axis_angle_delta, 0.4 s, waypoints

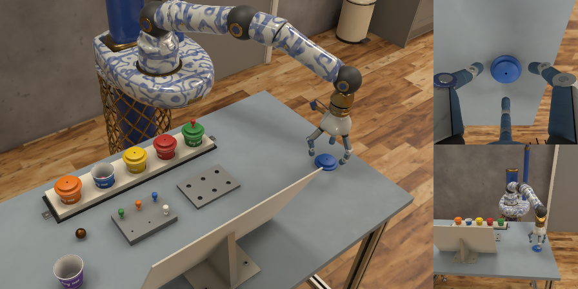R 665 224 51, 0 0 -100, 48 88 0, 85, tips 0 -50 147, 44 25 147, -44 26 147. Base. Camera 1257 -663 949, -59 46 -66, 59 81 4

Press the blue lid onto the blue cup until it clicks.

position: 0.0 0.0 -2.8; rotation: -0.89 -0.20 0.40 0.4; gripper: 5.6; thumb: 0.0 1.7 0.0; index: -1.4 -0.8 0.0; middle: 1.4 -0.8 0.0
base: 0.0 0.0 0.0
